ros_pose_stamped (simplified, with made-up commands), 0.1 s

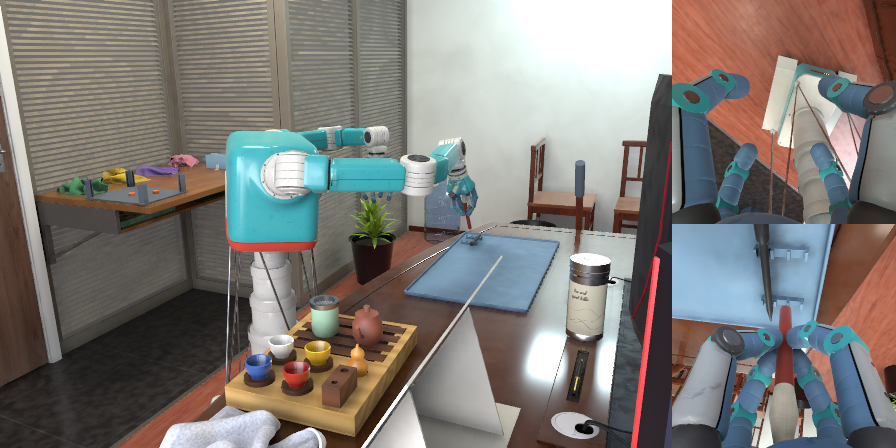R 621 -50 105, 31 14 -94, -15 98 10, 9, tips 0 -11 122, 12 0 122, 0 12 121, -11 0 122. L 403 223 108, 0 1 -100, 86 -51 0, 68, tips 0 41 123, 41 0 123, 0 -41 123, -41 0 123. Base. Camera -110 -1718 564, 18 95 -26, 98 -19 -3
right_pose: {position: {x: 0.6207, y: -0.0502, z: 0.1048}, orientation: {x: -0.064, y: 0.983, z: 0.063, w: 0.160}}
right_gripper: {position: 0.0093}
right_thumb: {thumb_x: 0.0000, thumb_y: -0.0109, thumb_z: 0.1222}
right_index: {index_x: 0.0119, index_y: 0.0000, index_z: 0.1216}
right_middle: {middle_x: 0.0000, middle_y: 0.0117, middle_z: 0.1215}
right_ring: {ring_x: -0.0109, ring_y: 0.0000, ring_z: 0.1220}
left_pose: {position: {x: 0.4031, y: 0.2228, z: 0.1078}, orientation: {x: -0.870, y: -0.493, z: -0.003, w: 0.004}}
left_gripper: {position: 0.0679}
left_thumb: {thumb_x: 0.0000, thumb_y: 0.0407, thumb_z: 0.1225}
left_index: {index_x: 0.0406, index_y: 0.0000, index_z: 0.1228}
left_middle: {middle_x: 0.0000, middle_y: -0.0406, middle_z: 0.1225}
left_ring: {ring_x: -0.0409, ring_y: 0.0000, ring_z: 0.1228}
base: {forward: 0.0000, left: 0.0000, turn_left: 0.000}

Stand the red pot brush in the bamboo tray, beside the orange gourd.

right_pose: {position: {x: 0.6206, y: -0.0503, z: 0.1084}, orientation: {x: -0.064, y: 0.983, z: 0.062, w: 0.160}}
right_gripper: {position: 0.0058}
right_thumb: {thumb_x: 0.0000, thumb_y: -0.0103, thumb_z: 0.1218}
right_index: {index_x: 0.0093, index_y: 0.0000, index_z: 0.1208}
right_middle: {middle_x: 0.0000, middle_y: 0.0092, middle_z: 0.1208}
right_ring: {ring_x: -0.0088, ring_y: 0.0000, ring_z: 0.1210}
left_pose: {position: {x: 0.4031, y: 0.2227, z: 0.1078}, orientation: {x: -0.870, y: -0.493, z: -0.003, w: 0.004}}
left_gripper: {position: 0.0683}
left_thumb: {thumb_x: 0.0000, thumb_y: 0.0409, thumb_z: 0.1226}
left_index: {index_x: 0.0410, index_y: 0.0000, index_z: 0.1229}
left_middle: {middle_x: 0.0000, middle_y: -0.0410, middle_z: 0.1226}
left_ring: {ring_x: -0.0407, ring_y: 0.0000, ring_z: 0.1229}
